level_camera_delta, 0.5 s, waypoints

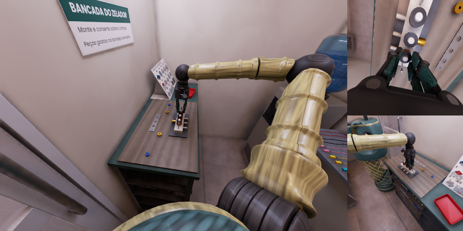R 49 431 624, -1 100 0, -99 -1 16, 26. Head -34 38. Camera 544, 0 62 79, 100 0 0

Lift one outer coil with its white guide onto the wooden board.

R500509500500500500500 E500500
